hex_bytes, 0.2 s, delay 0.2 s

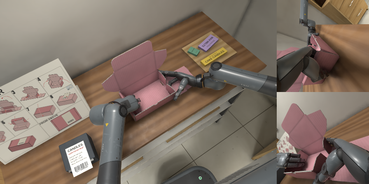R 73 817 456, -82 27 -50, -49 11 86, 96, tips 13 -17 120, 33 140 100, 6 145 109, -12 43 109. L -99 830 373, -12 91 40, -91 6 -41, 22, tips 18 -27 124, 25 -66 123, 6 -64 124, -14 -48 64. Base. Camera 858, -7 88 48, 100 7 0

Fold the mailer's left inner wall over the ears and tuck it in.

7DD8038368667FE7FA0008008008008008137F28008008008157817A5800800800800800800EF3800800800800800800800800800800800800800800800
